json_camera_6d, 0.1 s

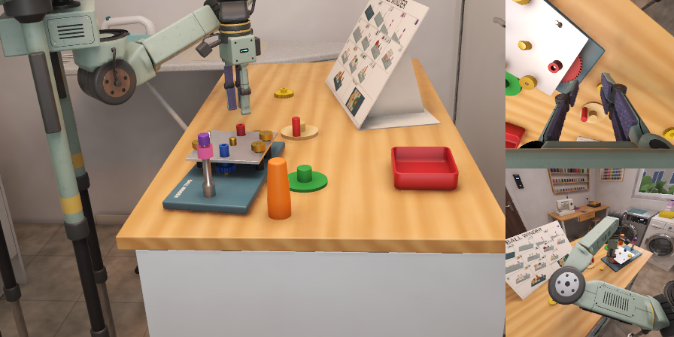R -25 -140 1268, 7 92 39, -37 -34 86, 38. Base. Camera 473, -6 -92 -40
{"arm": {"position": [-0.025, -0.140, 1.268], "rotation": [-0.926, 0.205, -0.317, -0.372, -0.344, 0.862], "gripper": 0.038}, "base": [0.000, 0.000, 0.000]}

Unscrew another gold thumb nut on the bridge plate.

{"arm": {"position": [-0.044, -0.134, 1.236], "rotation": [-0.996, 0.036, 0.086, 0.065, -0.398, 0.915], "gripper": 0.038}, "base": [0.000, 0.000, 0.000]}
